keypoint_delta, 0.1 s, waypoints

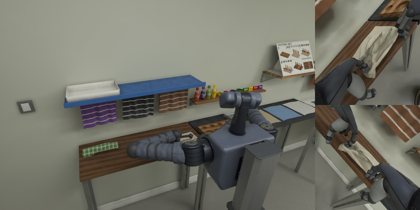R 320 932 1143, -5 99 14, -59 -14 80, 45, tips 15 18 124, 21 77 125, 4 78 125, -12 79 122, -28 81 109. L 130 943 1117, 2 99 -10, 5 -10 -99, 58, tips 15 -10 124, 24 -83 125, 6 -84 125, -10 -40 66, -21 -39 59. Base. Camera 1816, 0 45 89, 100 1 0

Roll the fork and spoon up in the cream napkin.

R502499479473497552487475540t500501500i500497500m500495500r500495500l500496500 L498504499503499503503500494t500500500i499500500m500499501r500499499l500500500 B500500501
